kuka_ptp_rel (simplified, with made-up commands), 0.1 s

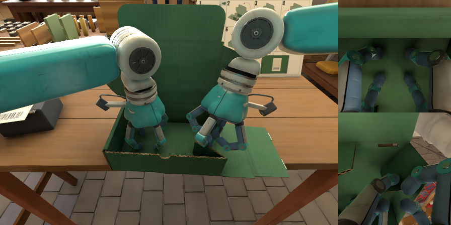R joints 57 33 -75 89 88 -71 -77, 368 -80 55, -30 27 -92, -68 61 40, 6, tips 0 0 123, 19 0 91, 0 20 91, -19 0 91. L joints 45 13 -57 79 45 -89 -77, 421 48 16, 0 -3 -100, 75 66 -2, 44, tips 0 29 123, 29 0 123, 0 -29 123, -29 0 123. Torso joints 535. Base. Head 0 42. Camera 158 0 336, 74 0 -67, 0 -100 0

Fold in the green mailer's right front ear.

R: PTP_REL {A1 0.41, A2 -1.58, A3 -0.27, A4 -1.46, A5 1.13, A6 -1.77, A7 -4.58}
R: GRIP(5.6)
L: GRIP(40.3)
L: SET_thumb({thumb_x 0.0, thumb_y -1.2, thumb_z -0.3})
